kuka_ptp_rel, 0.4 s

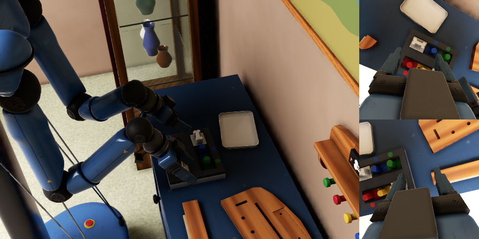R joints 6 -3 134 0 -96 0, 488 -258 110, 57 -6 -82, -11 -99 0, 70. L joints -48 20 108 -35 -106 47, 500 -69 142, 59 17 -79, 27 -96 0, 80. Torso joints 614. Base. Camera 336 -1272 1198, 10 75 -65, 98 -20 -8

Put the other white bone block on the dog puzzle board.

END
